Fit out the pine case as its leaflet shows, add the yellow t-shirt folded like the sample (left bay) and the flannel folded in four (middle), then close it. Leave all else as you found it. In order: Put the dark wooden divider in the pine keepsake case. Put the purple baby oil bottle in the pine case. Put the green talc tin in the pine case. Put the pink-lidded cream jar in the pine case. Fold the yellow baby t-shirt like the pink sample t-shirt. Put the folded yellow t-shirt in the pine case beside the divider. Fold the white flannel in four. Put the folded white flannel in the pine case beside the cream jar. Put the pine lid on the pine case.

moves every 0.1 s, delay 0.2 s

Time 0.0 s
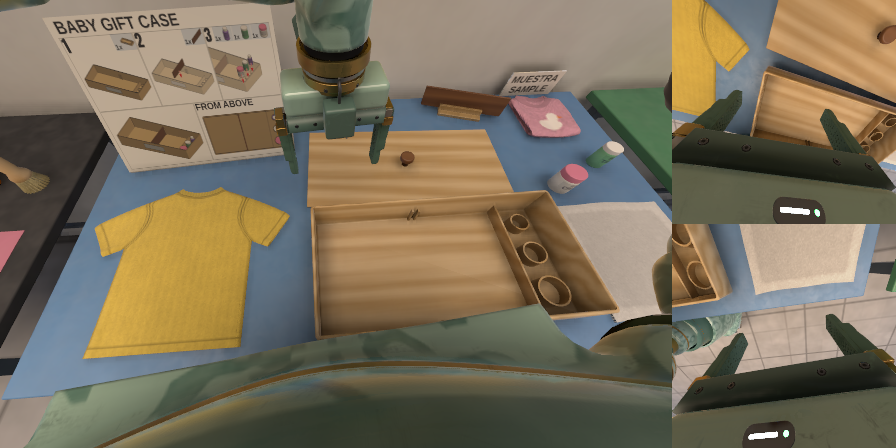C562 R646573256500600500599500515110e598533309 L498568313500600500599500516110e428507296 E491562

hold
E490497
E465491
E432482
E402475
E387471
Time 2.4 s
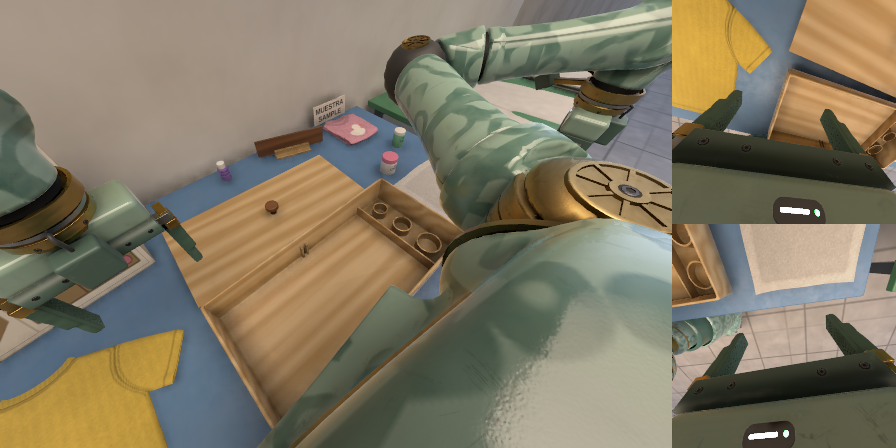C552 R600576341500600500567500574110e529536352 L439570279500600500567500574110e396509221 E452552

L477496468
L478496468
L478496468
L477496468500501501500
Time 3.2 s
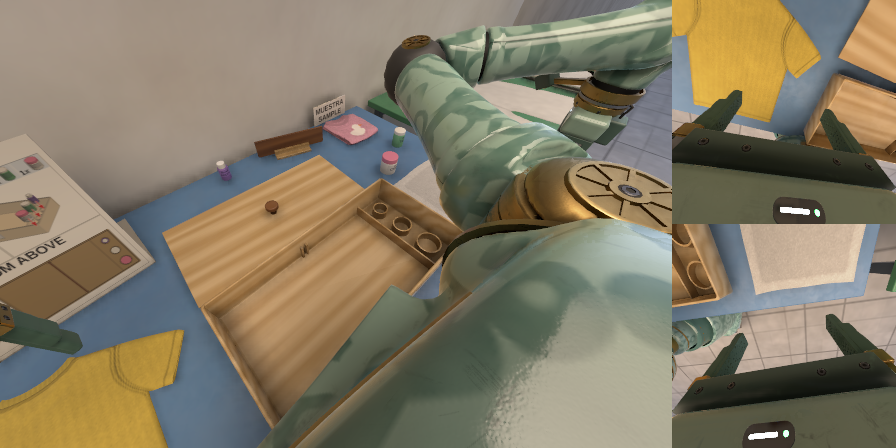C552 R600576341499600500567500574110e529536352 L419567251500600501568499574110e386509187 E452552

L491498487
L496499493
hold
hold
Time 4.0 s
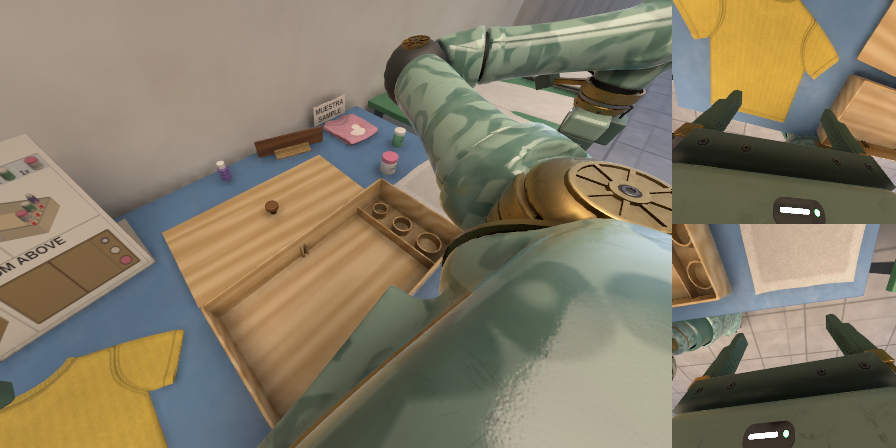C552 R600576341500600500567500574110e529536352 L413566242500600500567500574110e386511175 E452552

R535486502496493486500e511506501
R546479504495491481500e515509501
R557470506493490476500e519511501 L500500500
R565458509491488471500e522512501
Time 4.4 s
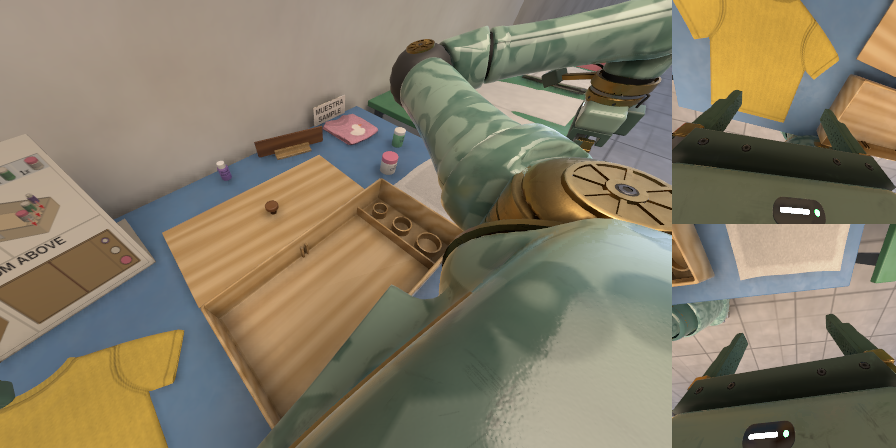C552 R609573342512599497562495578110e533537352 L413566242500600500567500574110e386511175 E452552

R570445514489486466500e526513500
R571431521488485462500e529513498
R568418529487484458500e531511497
R559406538485483455500e533511495
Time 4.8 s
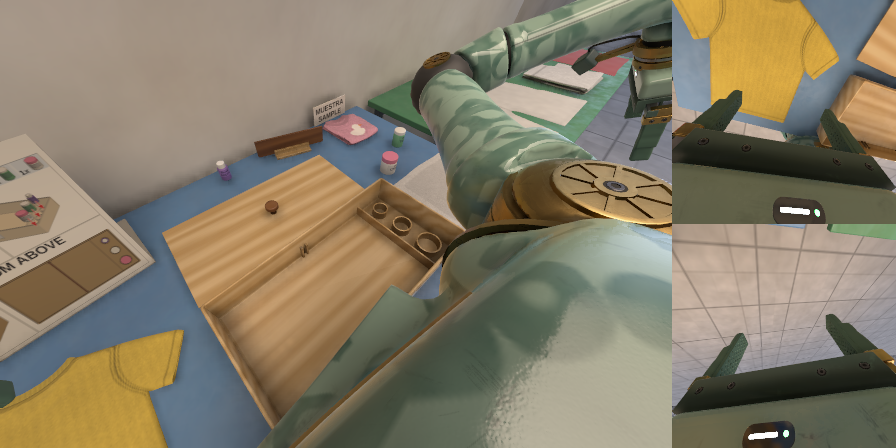C552 R637555346552585489543485589110e543541353 L413566242500600500567500574110e386511175 E452552

R545398549484482453500e535510493
R529395559484480453500
R512399568483479453500
R495409575483478453500
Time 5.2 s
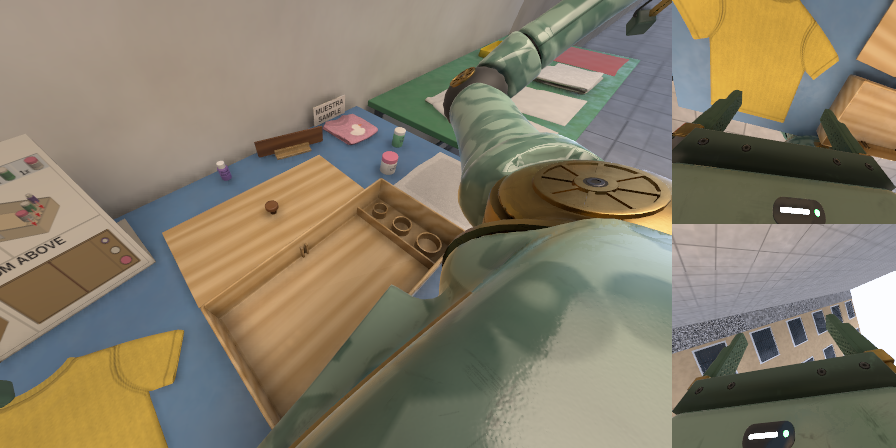C552 R663516362594534494510490599110e558545350 L413566242500600500567500574110e386511175 E452552

R481424579483477456500
R471442578483477459500
R466460574483477463500e530489486
R465478566483478467500e528488485
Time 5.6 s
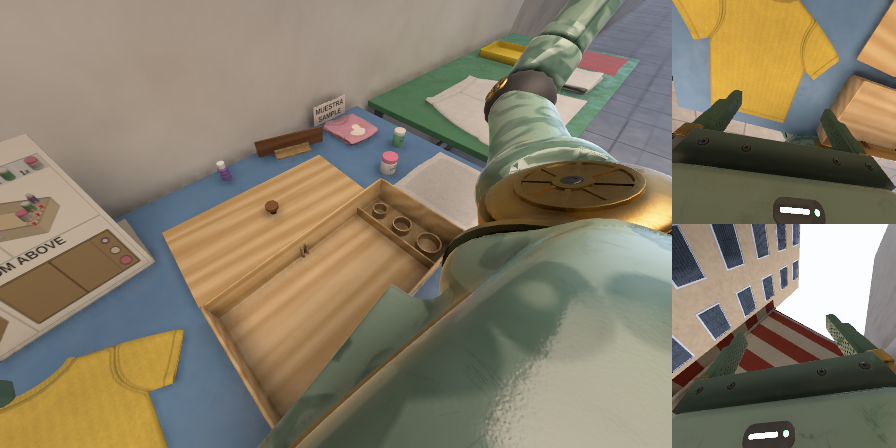C552 R663476393593471523482520596110e573543345 L413566242500600500567500574110e386511175 E452552

R469492555484479472500
R474501545485481476500
R480507534486484479500
R486511524487486483500
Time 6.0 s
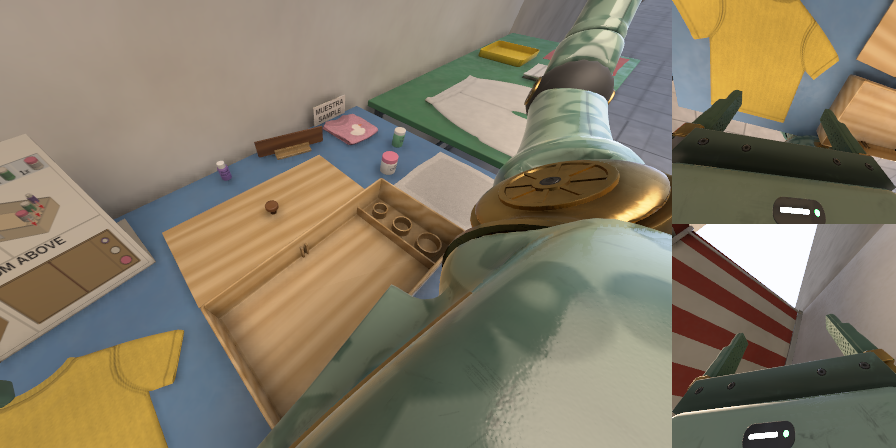C552 R649465421558444559473554579110e584538339 L413566242500600500567500574110e386511175 E452552

R491511515489488486500
R495509509491490489500
R497507504493493491500 Le501499500
R499505500495495493500
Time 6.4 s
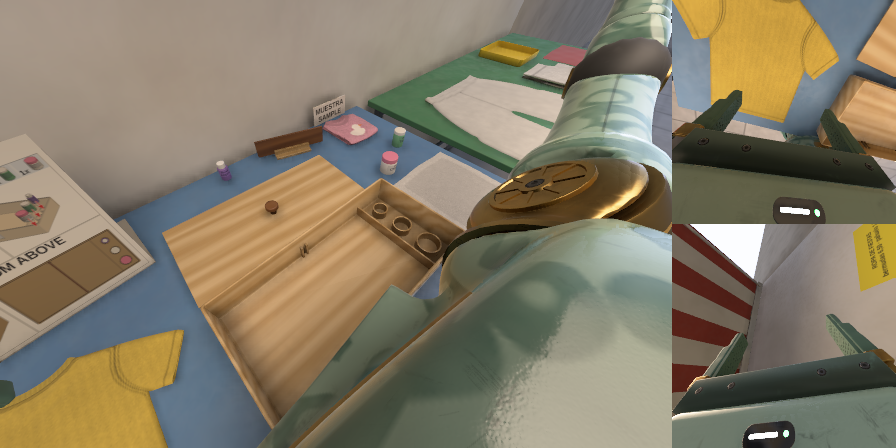C552 R642469433529445578475575562110e590531335 L413566242500600500567500574110e386511175 E452552

R498505501496496496500
R500500500498498498500
hold
R501500499
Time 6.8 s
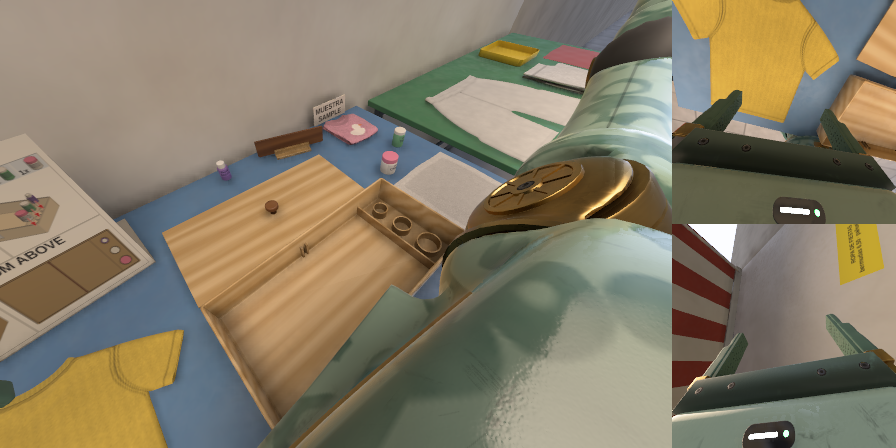C552 R641471434517449584479582554110e593526332 L413566242500600500567500574110e386510175 E452552

hold
hold
hold
hold
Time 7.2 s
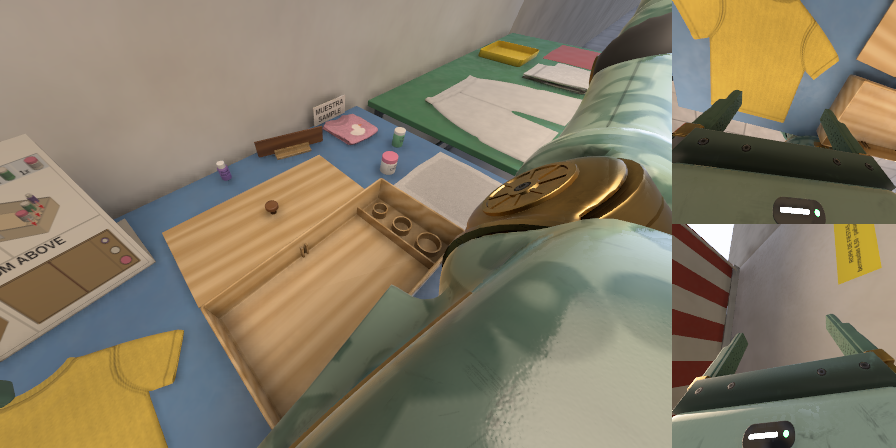C552 R641471434516449585479582553110e593525332 L413566242500600500567500574110e386510175 E452552

R500499499
hold
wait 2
R499499500500499499500
R492498501500498497500
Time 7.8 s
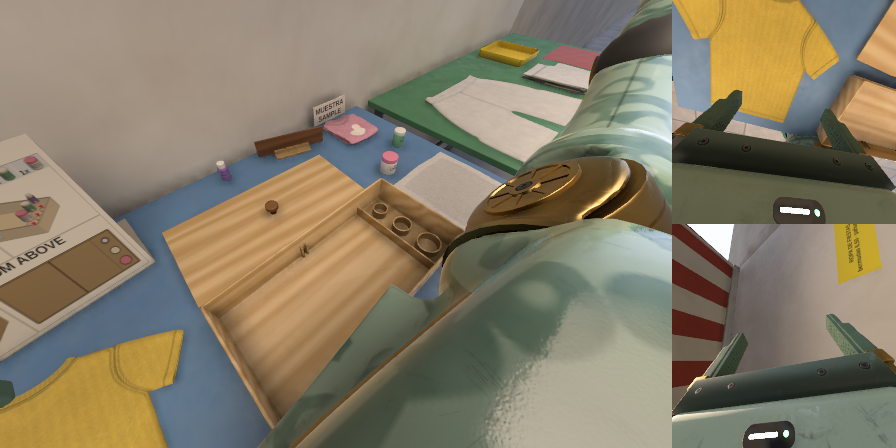C552 R641471434516449585479582553110e593525332 L413566242500600500567500574110e386510175 E452552

R479495503499496493500
R464493506499492488500
R448494507499489483500
R432497507498485478500e500504501
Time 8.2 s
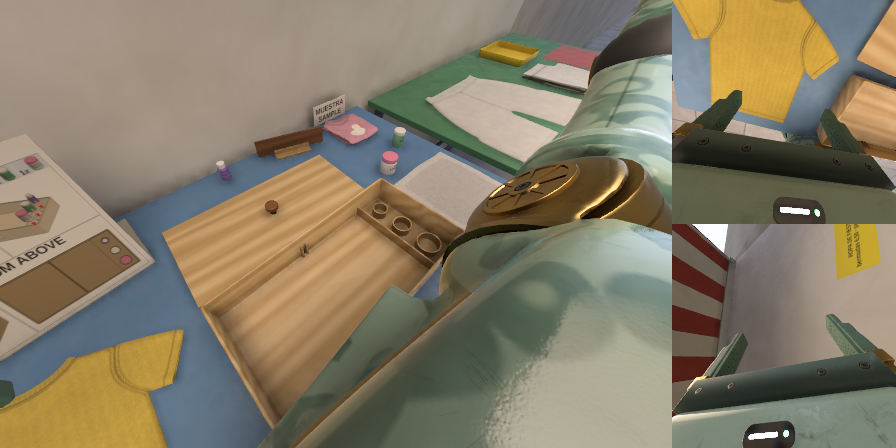C552 R636470435511449586482584552110e592526332 L413566242500600500567500574110e386510175 E452552

R416503506497482473500e500503501
R404513501496479469500e499506502
R393527496495476465500e498506505
R388540488494473462500
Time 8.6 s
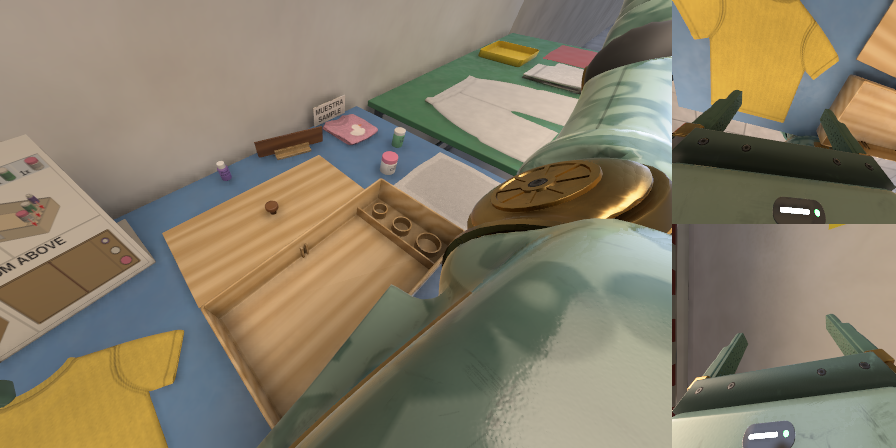C552 R608469438477454586499588547110e592527333 L413566242500600500567500574110e386511175 E452552

R389556478493471460500
R394570467493470457500
R405582457493469455500
R422589449493469455500e493508506
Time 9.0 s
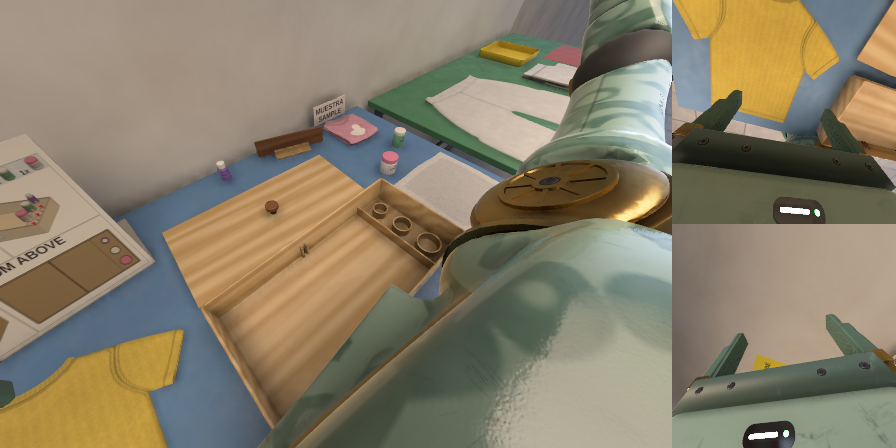C552 R561486435430489571531584544110e590530335 L413566242500600500567500574110e386510175 E452552

R441590444494469455500
R460587441495470456500
R477582443496471457500e494507505
R493572447497473459500e496502504
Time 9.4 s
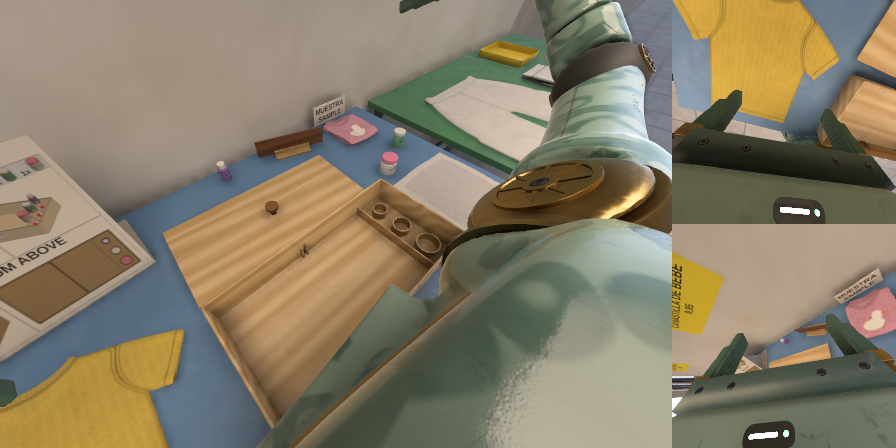C552 R525523416419548534558558558110e587534338 L412566242500600500567500574110e386511175 E452552

R504560453499474462500
R511549462500476467500e494504505
R514539470501479471500e496501504
R516528477501482475500
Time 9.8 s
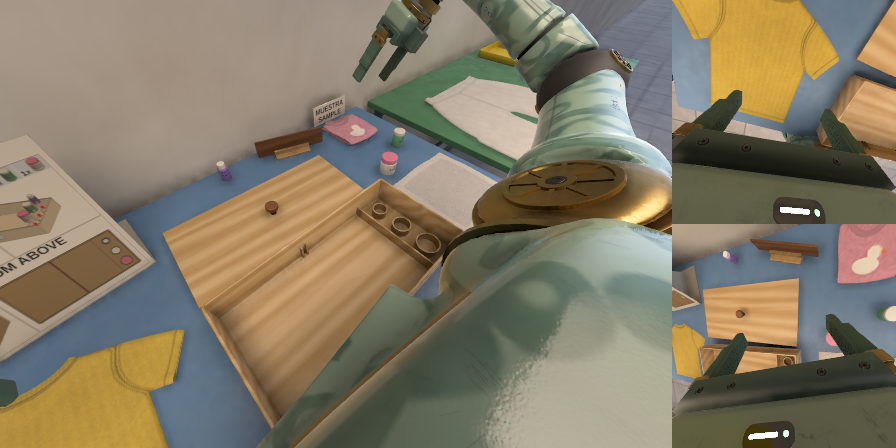C552 R519555394455589505556523579110e585536340 L412567242500600500567500574110e386511175 E452552

R514520483501485480500e496500504
R511514489501489485500
R508508493501493490500e499498502
R504504496500496495500e500496501
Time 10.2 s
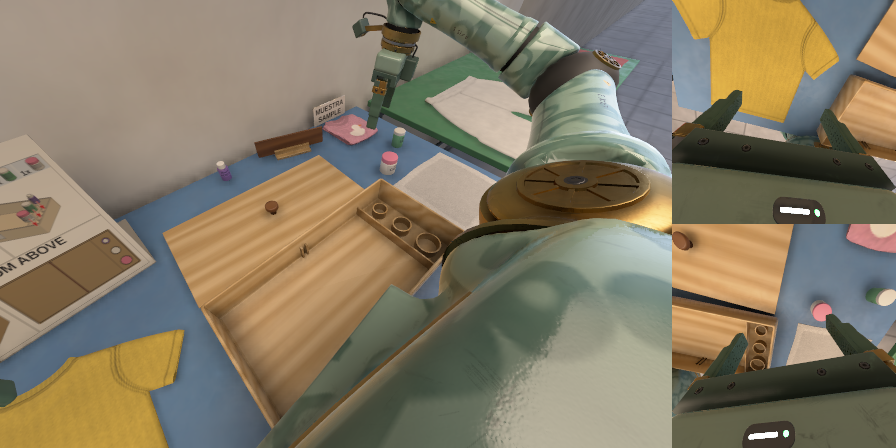C552 R525569384491600500537504593110e583536340 L413566242500600500567500574110e386511175 E452552

Re501494500 Le501499500
Le499503500
hold
hold
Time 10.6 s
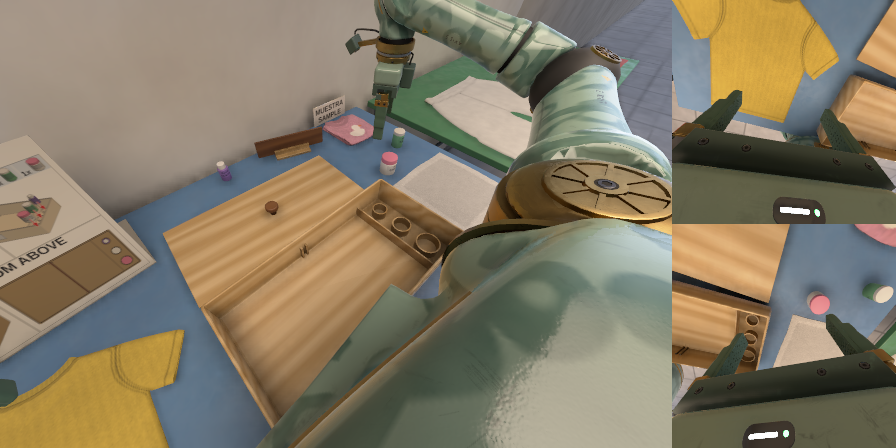C552 R527572382500600500531500595110e583535341 L412567242500600500567500574110e386511175 E452552

B500499501
B498496504
B495492509
B492488515
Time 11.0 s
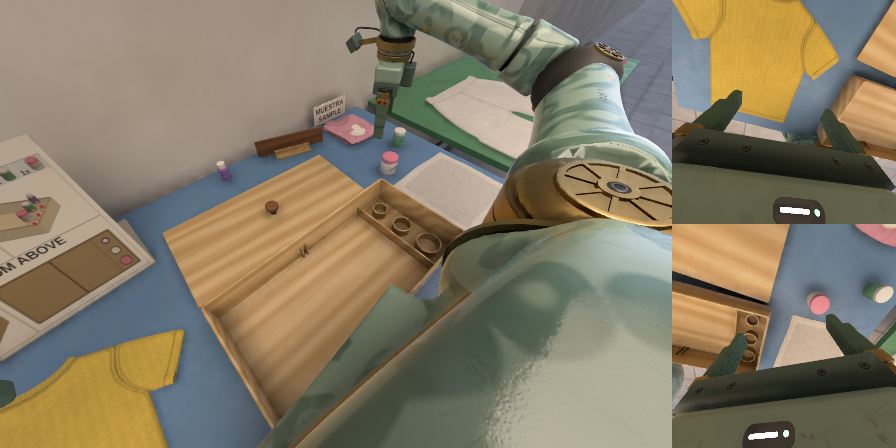C552 R527571382500600500531500595110e583535341 L413566242500600500567500574110e386511175 E452552

B490483520
B487478524
B485475528
B484471532
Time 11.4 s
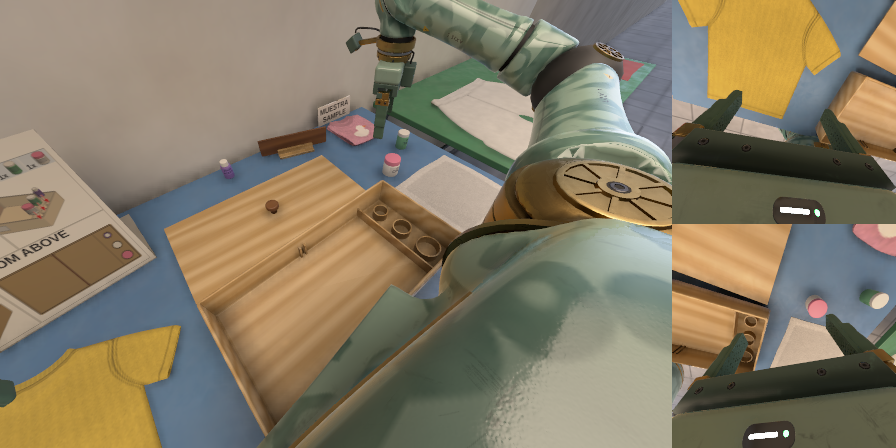C552 R527571382500600500531500595110e583535341 L413566242500600500567500574110e386511175 E452552

B482468536
B480465540
B479462543
B478460545
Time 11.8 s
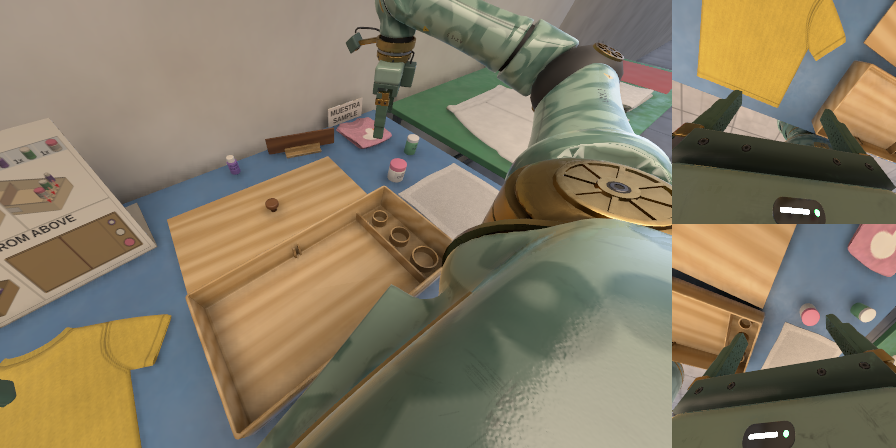C552 R527571382500600500531500595110e583535341 L413566242500600500567500574110e386511175 E452552

B477459546
B476457548
B476457548
B476457548
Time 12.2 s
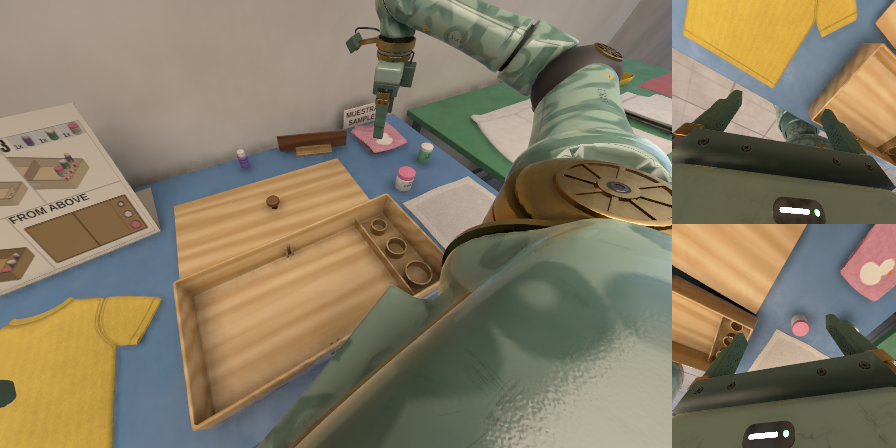C552 R527571382500600500531500595110e583535341 L413566242500600500567500574110e386511175 E452552

B476457548
B477458548
B477459546
B478461543
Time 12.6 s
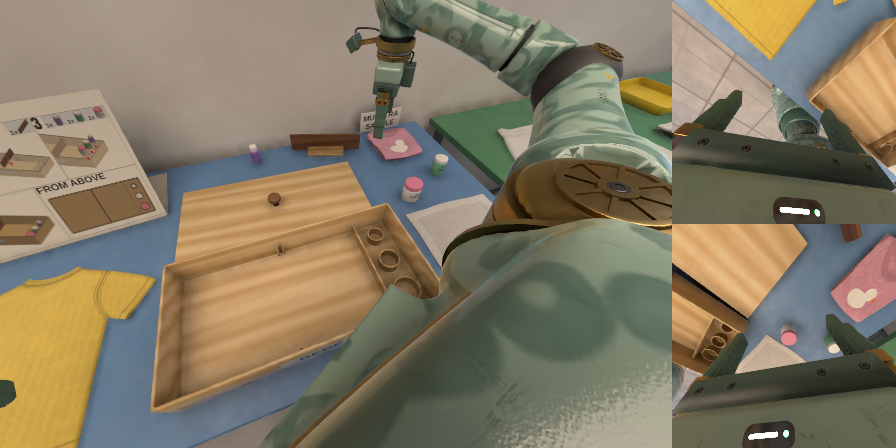C552 R527571382500600500531500595110e583535341 L413566242500600500567500574110e386511175 E452552

B480464541
B481467538
B482470534
B484473530
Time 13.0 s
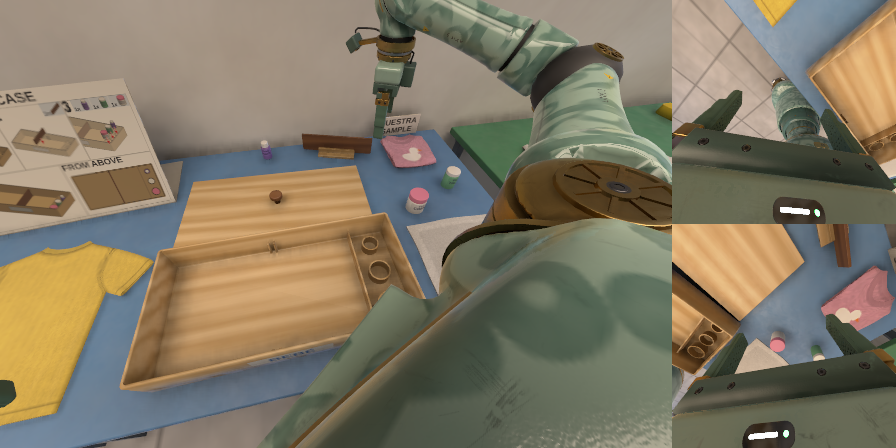C552 R527571382500600500531500595110e583535341 L412566242500600500567500574110e386511175 E452552

B487476526
B489481522
B491485517
B494490512
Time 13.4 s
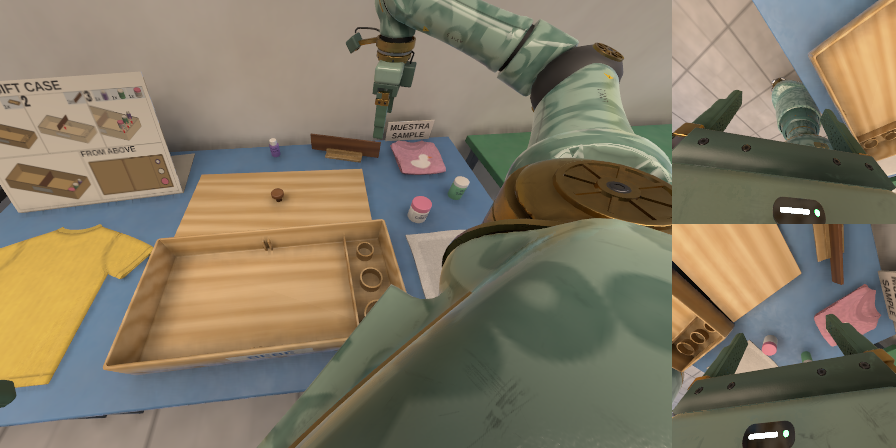C552 R527571382500600500531500595110e583535341 L412566242500600500567500574110e386511175 E452552

B497494507
hold
hold
hold
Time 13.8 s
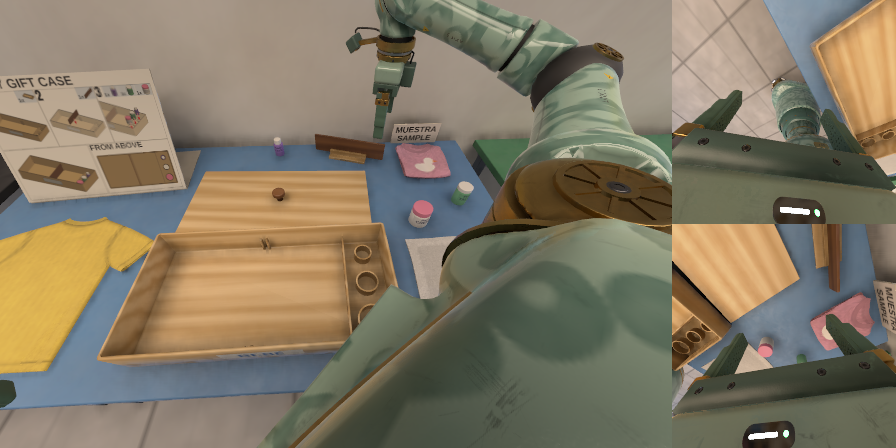C552 R527571382500600500531500595110e583535341 L412566242500600500567500574110e386511175 E452552

hold
hold
hold
R498502504500500500495
R495504510500500500484
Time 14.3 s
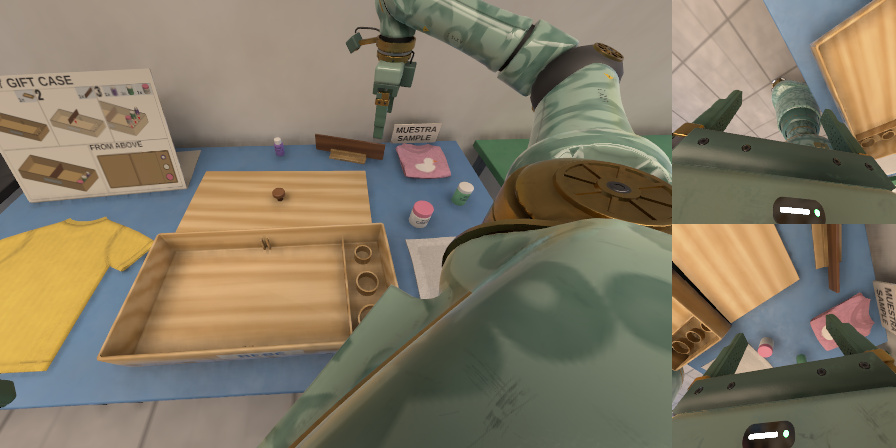C552 R527571382500600500531500595110e583535341 L413566242500600500567500574110e386511175 E452552

R492507516
R490509521500499500486
R488511526
R486513529501499500486
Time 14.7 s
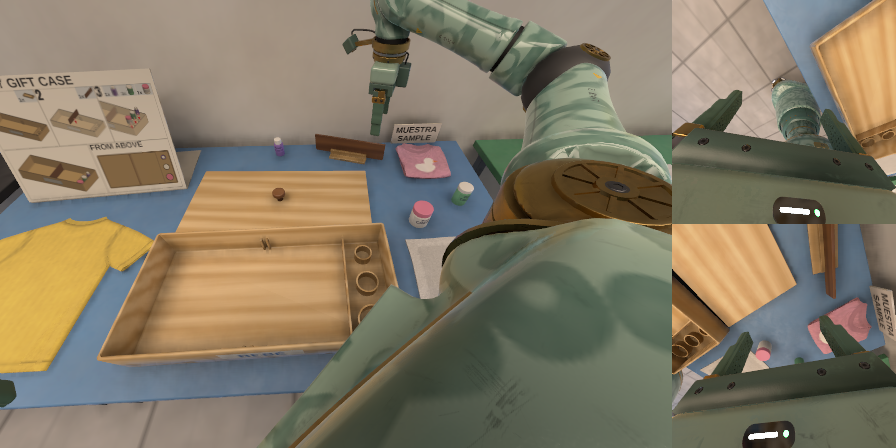C552 R525573386500600499531501595094e580536343 L413566242500600500567500574110e386511175 E452552

R485514531
R485514532501499500485
R485513532
R486513530501499500492
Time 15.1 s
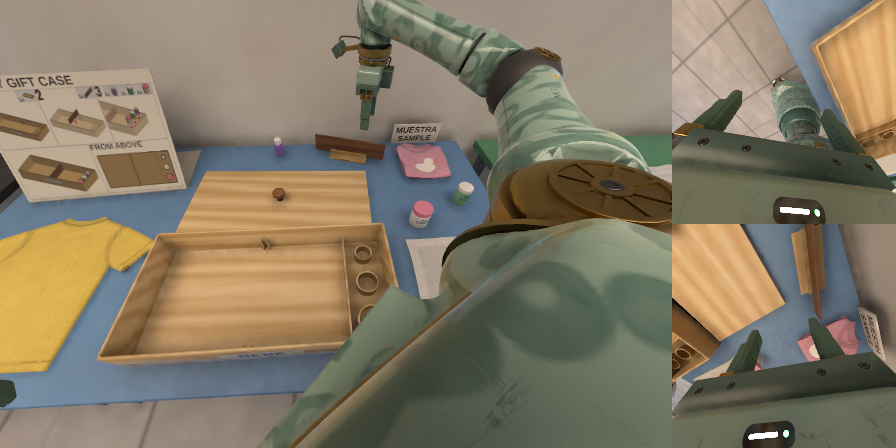C552 R520579399500600499530501595066e568538348 L413566242500600500567500574110e386511175 E452552

R488518526
R490523522502499500500
R494525516
R496524511501500500497
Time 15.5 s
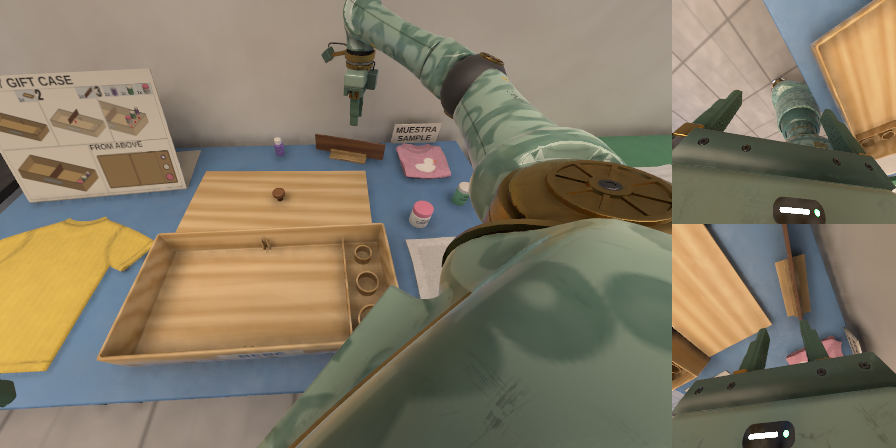C552 R514585412500600499528501596043e552541352 L413566242500600500567500574110e386511175 E452552

R498519507
R499513504
R500506502
hold
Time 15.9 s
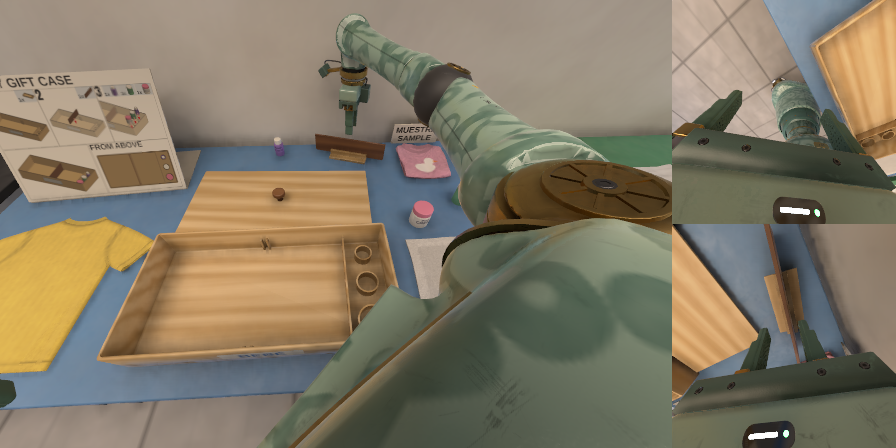C552 R512596417500600499528501596040e543544352 L413566242500600500567500574110e386511175 E452552

hold
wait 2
R500499500
hold
hold
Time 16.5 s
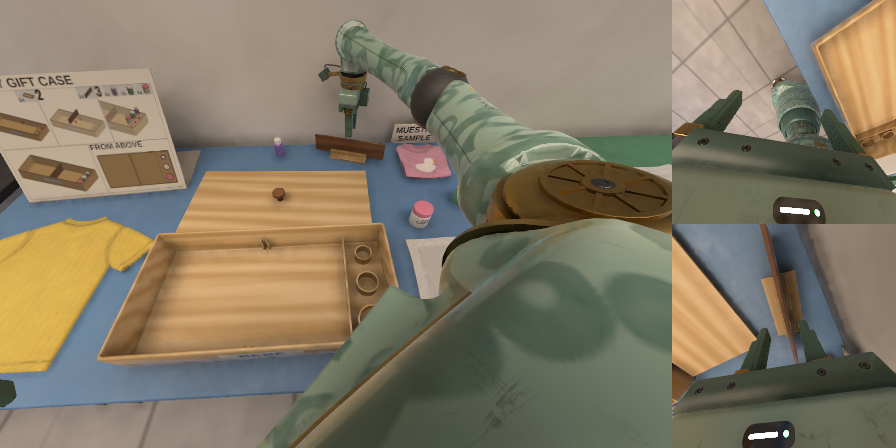C552 R512597418500600500528500596040e542545352 L413566242500600500567500574110e386511175 E452552

R500499500
hold
hold
R500503500
R500506500500500500496
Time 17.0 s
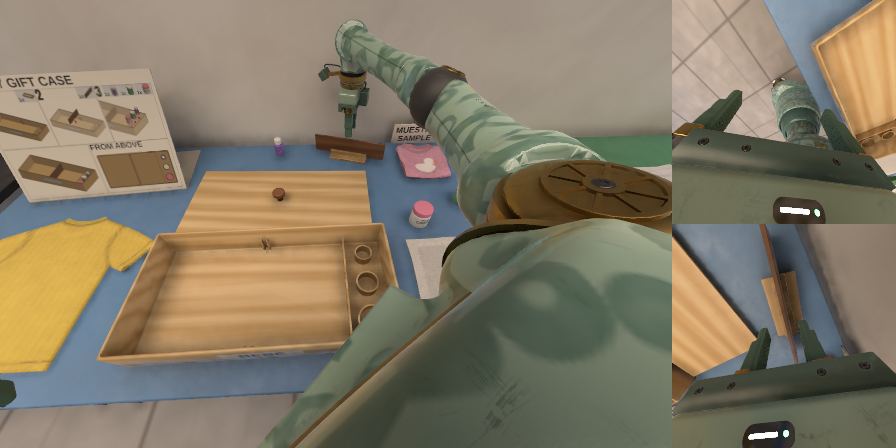C552 R511597418500600500528500596040e542545352 L413566242500600500567500574110e386511175 E452552

R500510500
R500513501500500500497
R500517501
R500518501
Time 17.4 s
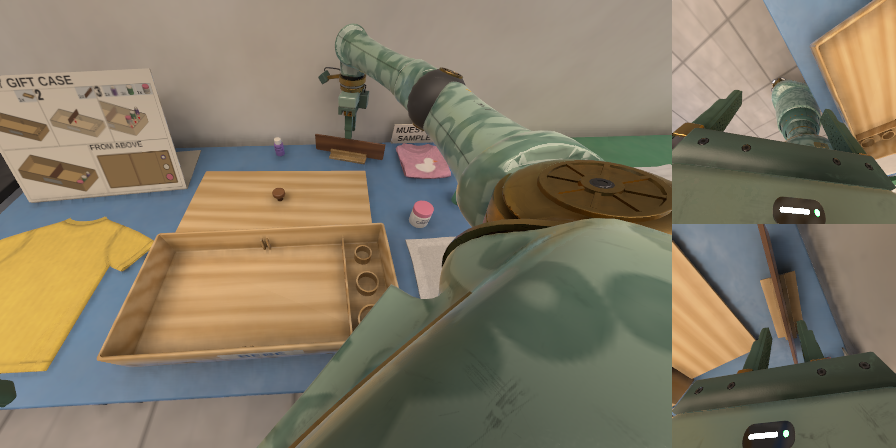C552 R511600418500600500528500596036e541546352 L413566242500600500567500574110e386511175 E452552

R501517500
R501515500501500500497
R501511501
R500507500
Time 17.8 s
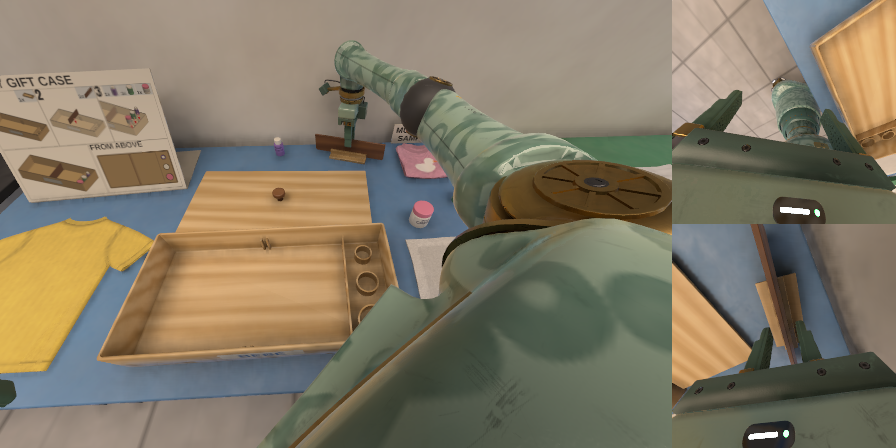C552 R511608418500600499528500596033e538549352 L413566242500600500567500574110e386511175 E452552

R500503500
hold
hold
hold
